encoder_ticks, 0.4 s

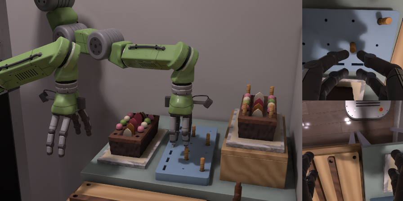R joints -10 -65 94 81 124 143 43, 338 -154 117, 0 0 -100, 0 100 0, 126, tips 18 -74 147, 18 74 147, -18 74 147, -18 -74 147. L joints -18 29 49 18 40 -118 156, 615 20 92, 0 0 -100, 13 -99 0, 12, tips 18 14 147, 18 -14 147, -18 -14 147, -18 15 146. Torso joints 750. Base. Camera 919 -1035 587, -34 89 -32, 93 36 0
1936,1309,3119,2973,3454,3677,2542,126,18,-74,147,18,74,147,-18,74,147,-18,-74,147,1839,2376,2606,2254,2498,710,3818,12,18,14,147,18,-14,147,-18,-14,147,-18,15,146,750,0,0,2048

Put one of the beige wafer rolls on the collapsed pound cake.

1936,1313,3113,2974,3458,3673,2546,126,18,-74,147,18,74,147,-18,74,147,-18,-74,147,1840,2382,2582,2238,2472,759,3790,20,18,18,147,18,-18,147,-18,-17,147,-18,18,146,752,0,0,2048
